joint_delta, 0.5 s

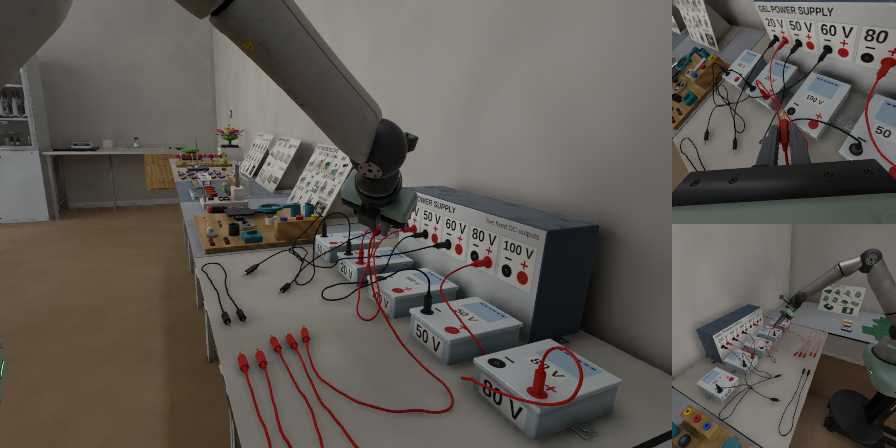R joints 25 37 21 95 55 34 101, 696 22 191, 52 54 -66, 50 -82 -27, 13. Torso joints 502. Base. Camera 236 -508 375, 55 80 -25, 83 -56 3

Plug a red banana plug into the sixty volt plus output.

R389563409371513426740487 B500500500
